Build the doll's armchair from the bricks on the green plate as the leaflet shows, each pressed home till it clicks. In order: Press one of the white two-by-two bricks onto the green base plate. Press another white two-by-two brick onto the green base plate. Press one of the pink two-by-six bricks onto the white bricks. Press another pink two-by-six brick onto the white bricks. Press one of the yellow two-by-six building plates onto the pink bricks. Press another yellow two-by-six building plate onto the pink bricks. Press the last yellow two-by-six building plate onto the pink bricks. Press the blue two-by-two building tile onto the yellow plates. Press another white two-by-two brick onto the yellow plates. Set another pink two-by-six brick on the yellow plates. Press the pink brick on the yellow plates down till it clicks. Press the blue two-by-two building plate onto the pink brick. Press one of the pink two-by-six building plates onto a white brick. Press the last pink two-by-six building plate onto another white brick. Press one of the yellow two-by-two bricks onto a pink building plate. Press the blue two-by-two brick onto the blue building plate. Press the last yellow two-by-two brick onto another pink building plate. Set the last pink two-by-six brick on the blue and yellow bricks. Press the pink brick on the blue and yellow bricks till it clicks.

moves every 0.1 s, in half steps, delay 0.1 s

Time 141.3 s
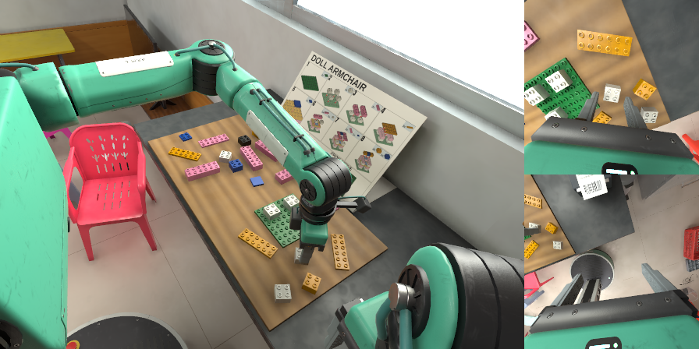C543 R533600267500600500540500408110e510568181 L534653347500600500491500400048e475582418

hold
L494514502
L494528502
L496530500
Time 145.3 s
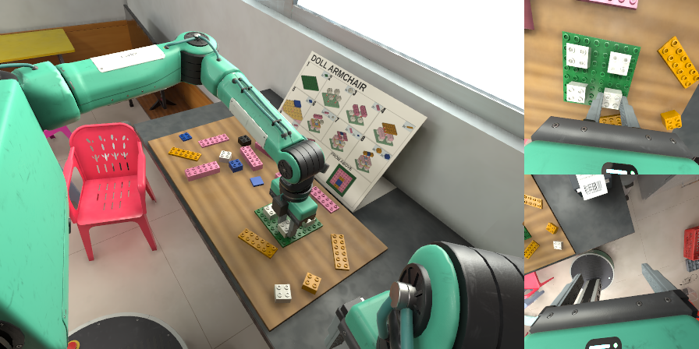C543 R533600267500600500540500408110e510568181 L526657364500600500556500417031e465584432

L498500504
L494500504
L494500500
L494500496
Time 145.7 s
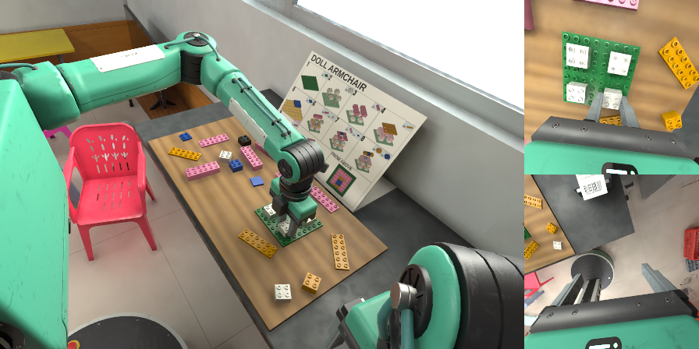C543 R534600267500600500540500408110e510568181 L526657365500600500556500417031e464584432

L498500494
L500500496
L500502500
L498504502498500500500
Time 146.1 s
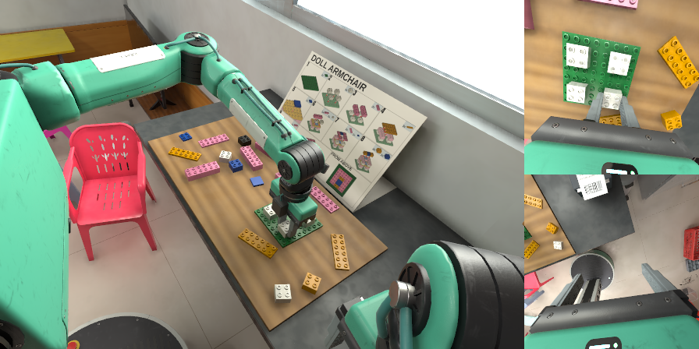C543 R533600267500600500540500408110e510568181 L526657364500600501556501417031e465584432

L498510502
L498518502
L498522502
L498522502
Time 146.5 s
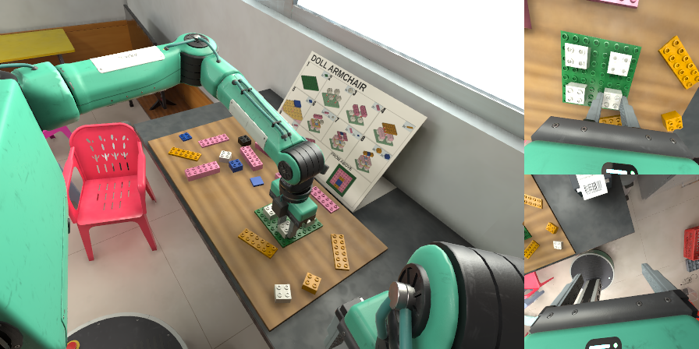C543 R533600267500600500540500408110e510568181 L526658364500600500556500417031e465585432

L498524502
hold
hold
L496510502
L496500502500500500510
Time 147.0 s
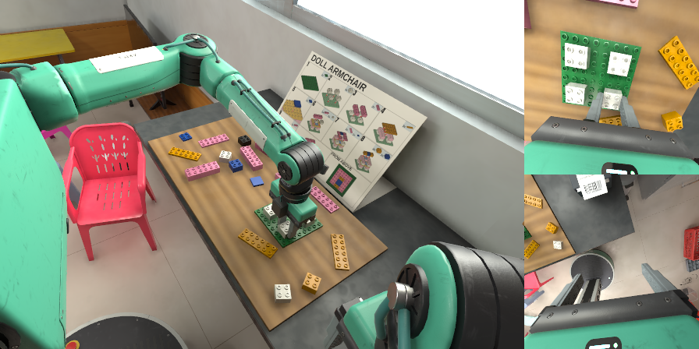C543 R533600267500600500540500408110e510568181 L526658364500600500556500417031e465585432

L496498502500500500509
hold
L496496498
L496494498
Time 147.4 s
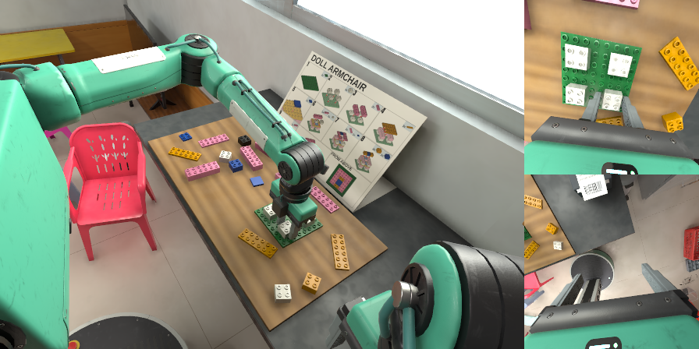C543 R534600267500600500540500408110e510568181 L526659365500600500556500417040e464585432

L498476500e502484498
L494458504500500500508e496474502
Re502502504 L477452518500502500500e483472519
L457458535
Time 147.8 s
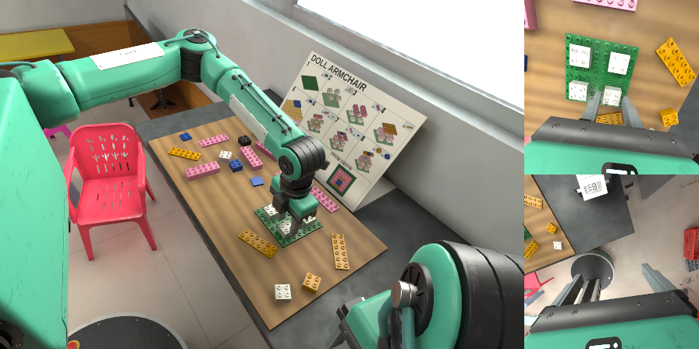C543 R534600267500600500540500408110e510568181 L525654365500600500556500417047e464581433

L438472553500502500500
L423494564
L419500569500502500500
L419500569500504500500e412498561
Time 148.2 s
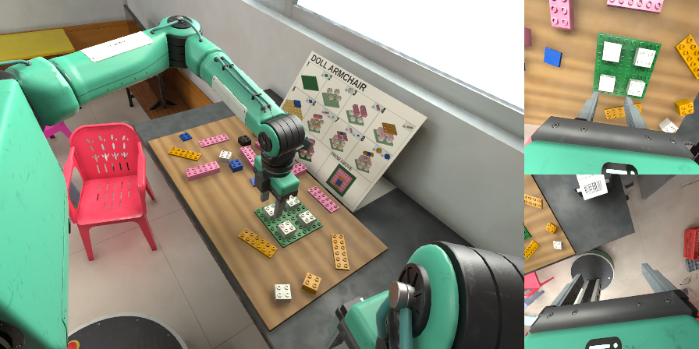C543 R533600267500600500540500408110e510568181 L513648375500600500554500416048e452579443

L417500569e414496551
L417500569500502502500e404498552
L419502569500502502500e401504546
L419500569500504500500e395506540
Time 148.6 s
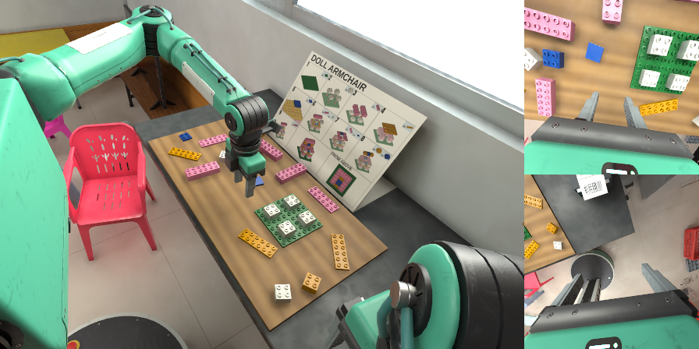C543 R533600267500600500540500408110e510568181 L496648390500600500553500415048e432578456

L419500569e392506533
L419502567500502502500e392506527
L424502560500502502500
L434504553
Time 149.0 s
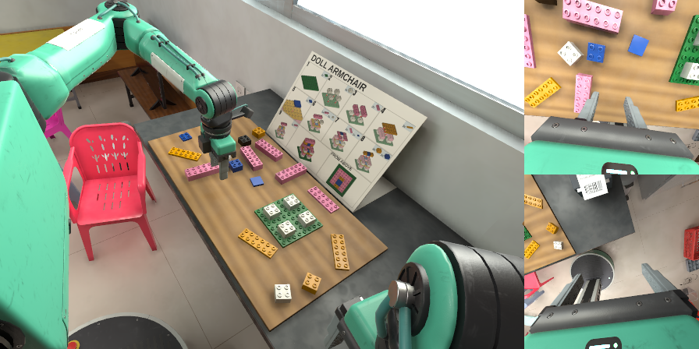C543 R533600268500600500540500408110e510568181 L479649404500600500551500414048e408580463

L453516540500504500500
L470522524
L487516511
L496506502
